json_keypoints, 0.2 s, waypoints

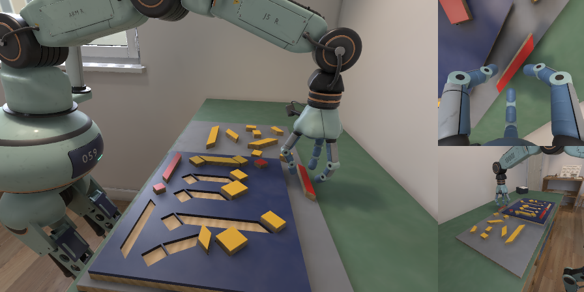R 665 -89 55, 0 0 -100, 100 2 0, 47, tips 0 -32 147, 27 16 147, -27 16 146. Base. Camera 514 -565 324, -10 90 -43, 99 12 2
{"arm": {"points": [665.1, -88.5, 174.5, 631.2, -89.4, 54.7, 698.0, -87.8, 54.4], "thumb": [0.0, -31.8, 146.9], "index": [27.0, 15.6, 146.6], "middle": [-27.1, 15.7, 146.5]}, "base": [0.0, 0.0, 0.000]}

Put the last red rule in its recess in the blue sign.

{"arm": {"points": [668.6, -82.8, 171.2, 635.9, -82.6, 51.1, 701.7, -83.8, 51.2], "thumb": [0.0, -31.5, 146.9], "index": [27.4, 15.3, 146.5], "middle": [-26.9, 15.4, 146.4]}, "base": [0.0, 0.6, 0.000]}
